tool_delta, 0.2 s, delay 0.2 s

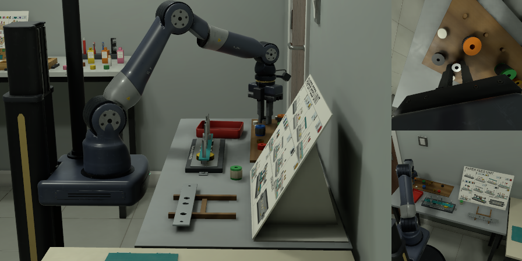R 220 547 2103, 0 100 0, 72 0 -70, 21. Base. Camera 570, -1 27 96, 100 2 0

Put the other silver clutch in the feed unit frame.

R496501472500500499479 B500500500
